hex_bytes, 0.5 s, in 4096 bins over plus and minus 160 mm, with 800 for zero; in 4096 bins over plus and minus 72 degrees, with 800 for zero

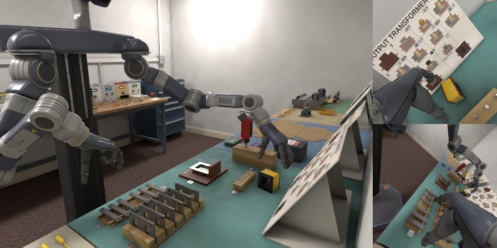R -253 314 660, 3 100 3, 61 -4 79, 96, tips 15 -9 124, 24 101 126, 6 102 125, -10 40 66, -21 39 59. L 321 374 861, 0 100 0, -65 0 76, 96, tips 15 9 124, 23 -102 126, 6 -102 125, -10 -40 66, -22 -39 60. Base. Camera 479, 0 25 97, 100 2 0

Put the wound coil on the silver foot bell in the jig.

7FD7FB8028008008000188008008008008008008008008008008008008008008008D07C87FF8007FF807000800800800800800800800800800800800800800800800800800800
